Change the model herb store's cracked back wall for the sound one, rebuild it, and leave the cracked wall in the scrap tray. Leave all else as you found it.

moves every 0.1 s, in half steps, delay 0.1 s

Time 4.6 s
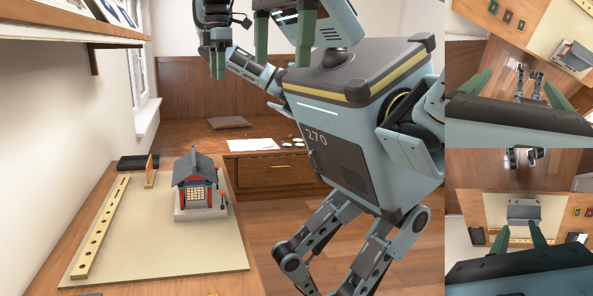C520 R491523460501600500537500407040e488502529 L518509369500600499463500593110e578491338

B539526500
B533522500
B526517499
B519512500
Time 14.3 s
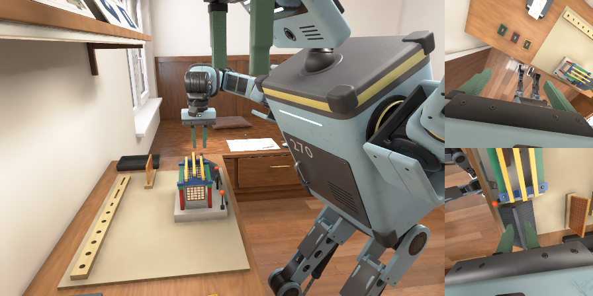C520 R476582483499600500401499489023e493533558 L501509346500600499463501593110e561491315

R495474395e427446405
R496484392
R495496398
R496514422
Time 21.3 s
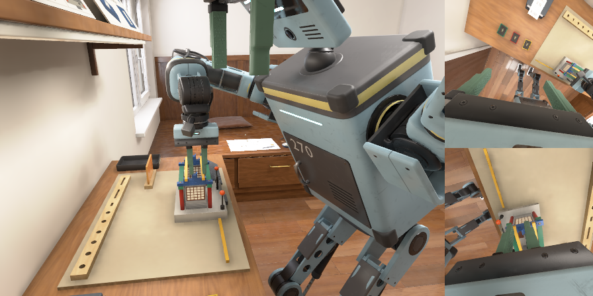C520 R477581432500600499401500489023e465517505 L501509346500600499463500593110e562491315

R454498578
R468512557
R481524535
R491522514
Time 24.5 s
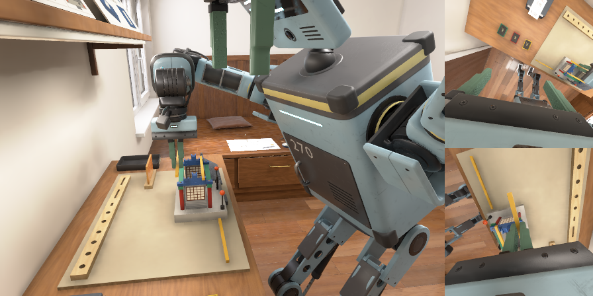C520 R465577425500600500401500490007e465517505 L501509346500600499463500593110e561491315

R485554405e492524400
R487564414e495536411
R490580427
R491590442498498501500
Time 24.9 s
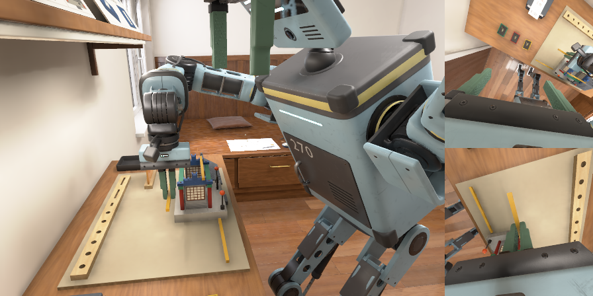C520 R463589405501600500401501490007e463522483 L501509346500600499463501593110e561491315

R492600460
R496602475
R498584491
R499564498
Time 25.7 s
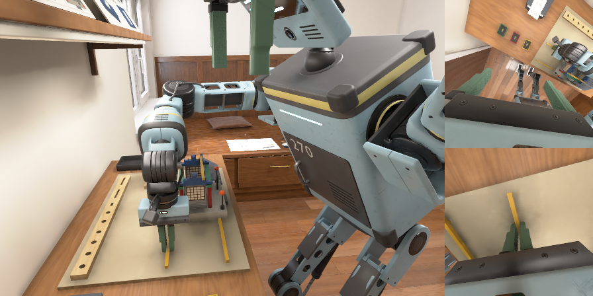C520 R461618397500600500401500489007e463540470 L501509346500600499463500593110e562491315

R500502500
hold
hold
R500502500500500500516
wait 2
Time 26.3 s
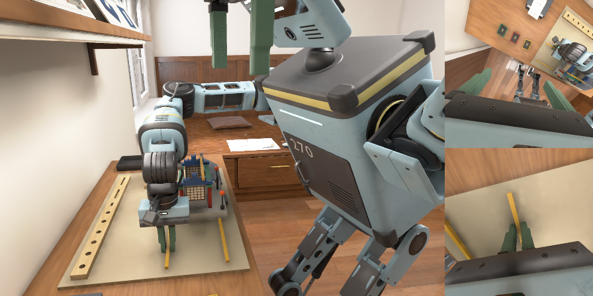C520 R461618397500600500401500489018e464540470 L501509346500600499463500593110e562491315

hold
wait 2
R501480502
R501454504e499466508
R505430516
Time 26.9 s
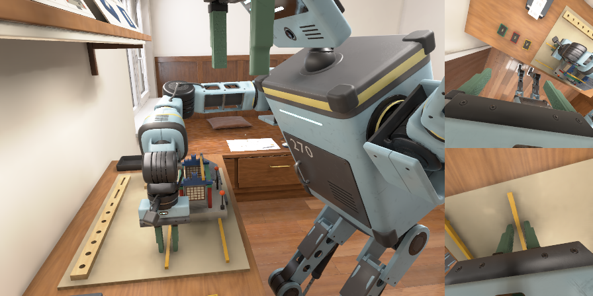C520 R461617397500600500401500489023e463539471 L501509346500600499463500593110e562491315

R512416531
R515416546
R519424558
R525432569
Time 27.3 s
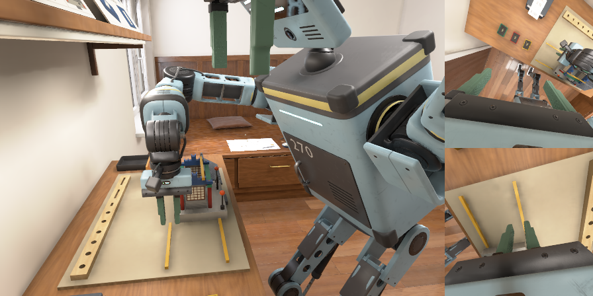C520 R463602402500600499401500489023e463528479 L501509346500600499463500593110e562491315

R527440575
R529448581e510462576
R531454587
R533462588
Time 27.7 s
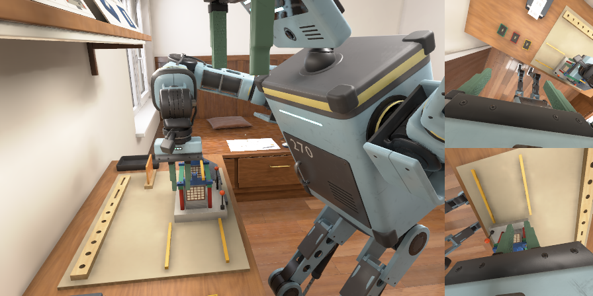C520 R469586420499600499401499489023e464519496 L501509346500600499463500593110e562491315

R534470590
R534484590
R531498587
R522516561
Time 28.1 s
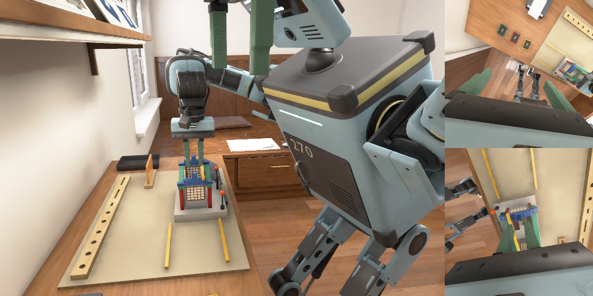C520 R477579440499600499401499489023e468517516 L501509346500600499463500593110e562491315

R511528534
R505526514
R501516502e500498497
R500508500502500499500e500492497
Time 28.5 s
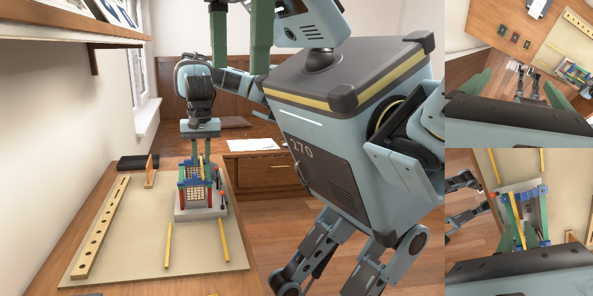C520 R480583449500600499401500489023e470520525 L501509346500600499463500593110e562491315

R500504500e499498496
Re499502498
hold
hold
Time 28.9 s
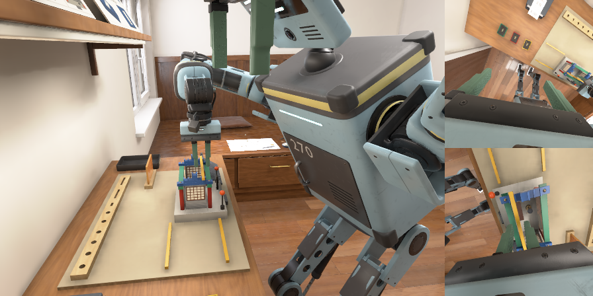C520 R480585449500600500401500489023e470520524 L501509346500600499463500593110e561491315

hold
R500508500
R500518500500500500493
R500520500
R500518500
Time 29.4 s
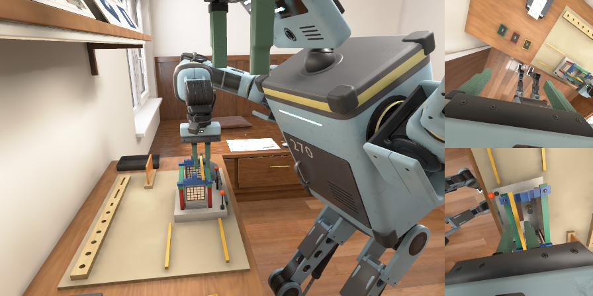C520 R480587449500600500401500489017e470521524 L501509346500600499463500593110e561491315

hold
hold
hold
R500500500500500500484
hold
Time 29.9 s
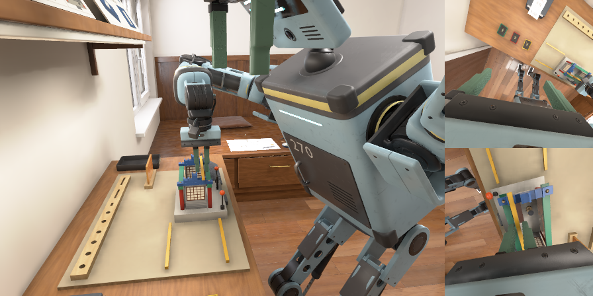C520 R480589449500600500401500489016e469522524 L501509346500600499463500593110e561491315

hold
hold
hold
hold
R500480497
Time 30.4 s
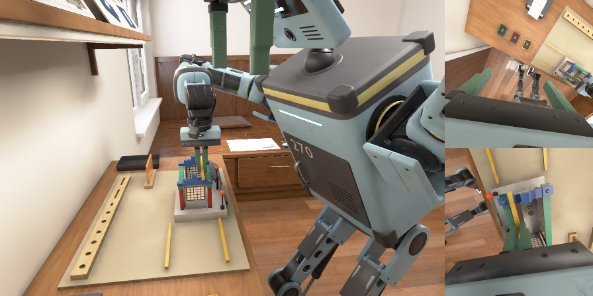C520 R480589449500600500401500489007e469522524 L501509346500600499463500593110e561491315

R498456491
R497440467
R498436438
R497448417e488458416
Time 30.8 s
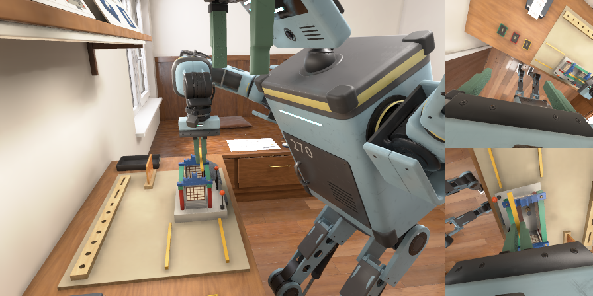C520 R480579444500600500401500489007e469518521 L501509346500600499463501593110e561491315

R496468402
R495486398
R496502400
R496522402
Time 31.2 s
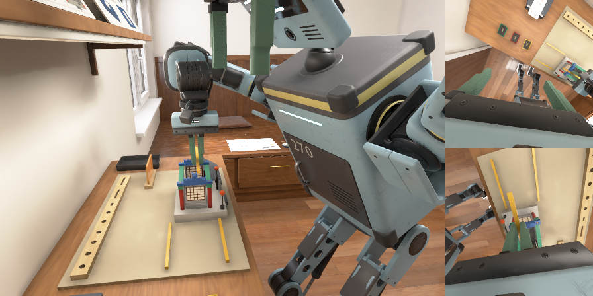C520 R479573422501600501401501489007e466512500 L501509346500600499463501593110e561491315

R496544410e498516408
R497568427
R496584445
R498598464498500501500
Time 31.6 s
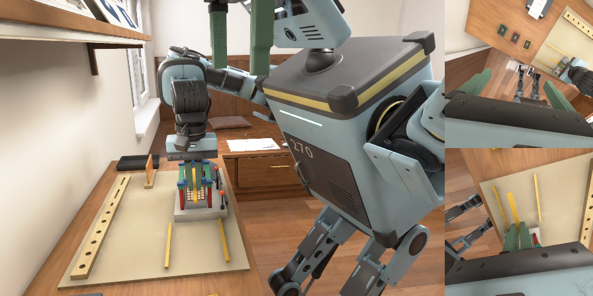C520 R479584404501600501401501489007e466516480 L501509346500600499463500593110e561491315

R499602478
R500602487
R501596492e497546480
R500578497
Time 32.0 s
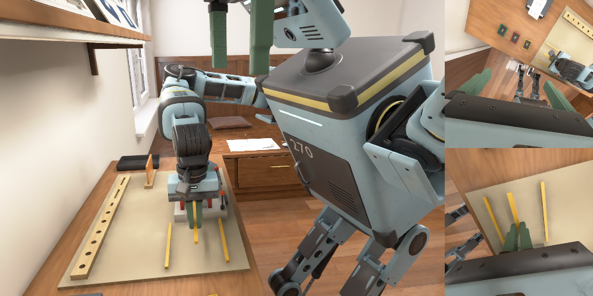C520 R478603399500600501401500489007e464528472 L501509346500600499463500593110e561491315

R500556500
R500536500
R500520500
R498508501
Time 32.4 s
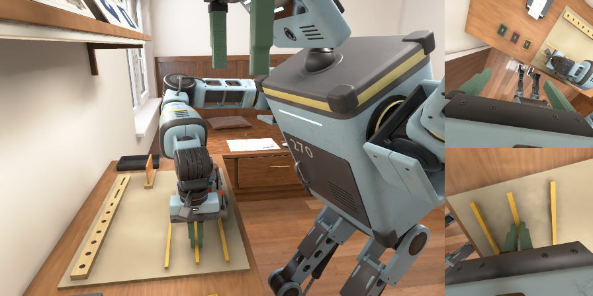C520 R478618399500600500401500489007e464535469 L501509346500600499463500593110e562491315

R498504501
R500502500
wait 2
R500502500500500500516
hold
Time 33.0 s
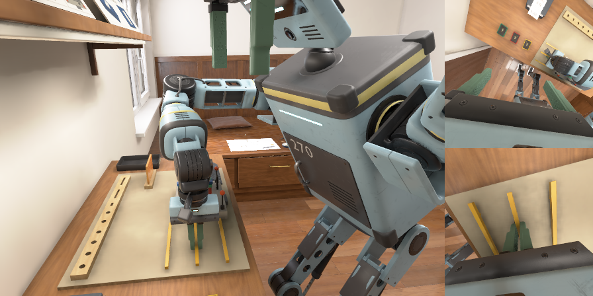C520 R478618399500600500401500489007e464536469 L501509346500600499463500593110e561491315

hold
hold
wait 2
R500482500500504500500
R500462500500512500506
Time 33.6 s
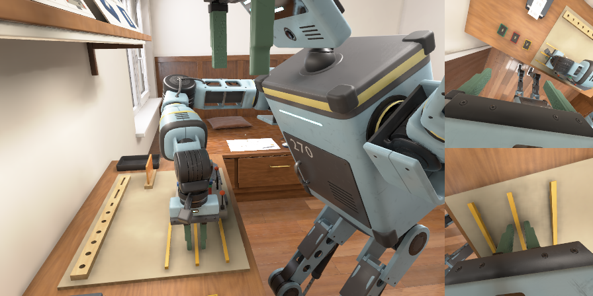C520 R478618399500600500401500489023e464536469 L501509346500600499463500593110e562491315

R500448500500524500500
R500444503500532500500
R500444503500536500500
R500448503500538500500
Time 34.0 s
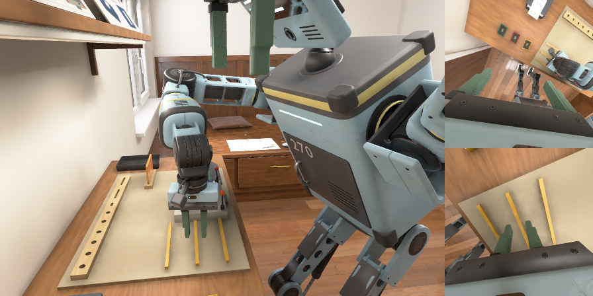C520 R478608399500600500400500505029e464530471 L501509346500600499463500593110e562491315

R499450506500538500500
R499452508500538500500e506464511
R498456514500538500500e505464519
R499460521502538499500e502470526
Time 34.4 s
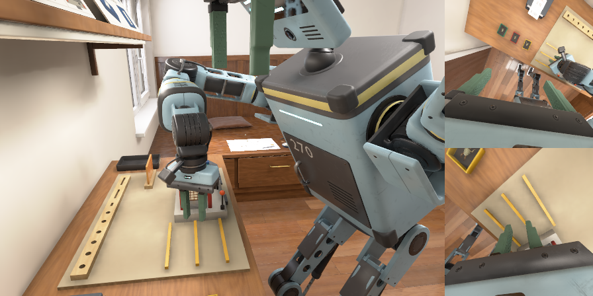C520 R478597400500600500406500534029e465523473 L501509346500600499463500593110e561491315

R499466528502538499500e502472532
R497472532500538500500
R497474535500538500500
R496476538500538500500
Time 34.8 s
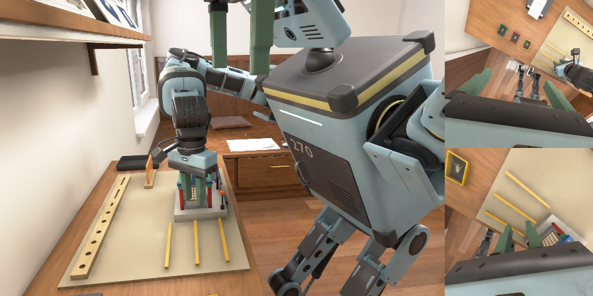C520 R478589406500600500420500560029e465516480 L501509346500600499463500593110e562491315

R498478540500538500500
R498478540502536499500
R497480542502536499500
R497482545500538500500
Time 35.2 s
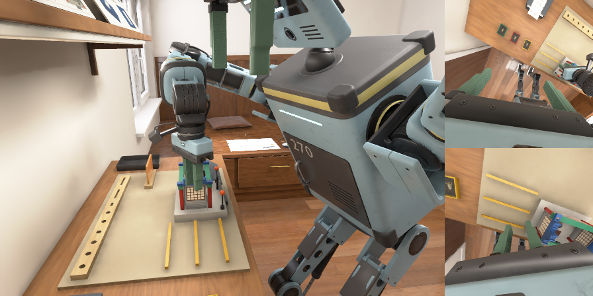C520 R477584415500600500441500580029e466512489 L501509346500600499463500593110e562491315

R497482545500538500500
R496484548501538502500e512480546
R497488552503538500500e513482550
R497492552502536499500e512490551
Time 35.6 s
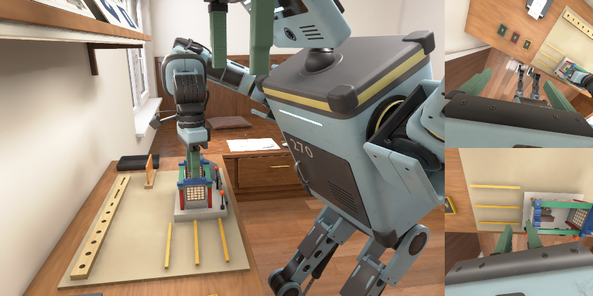C520 R476580425500600500467500594029e468509499 L501509346500600499463500593110e561491315

R496504541500528500500
R498516527500518500500
R500516513500510500500
R500512503
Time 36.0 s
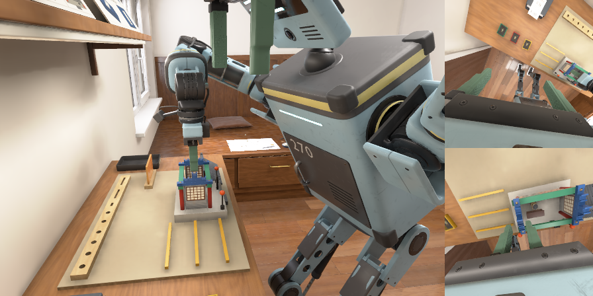C520 R476580434500600500488500599029e469508508 L501509346500600499463500593110e561491315

R500508500
R500504500
R500502500
hold
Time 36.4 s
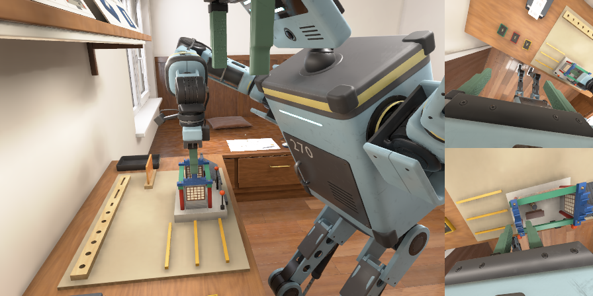C520 R476582435500600500489500599029e469509509 L501509346500600499463500593110e561491315

hold
hold
R502518499
R502534499500498500493
R502532499
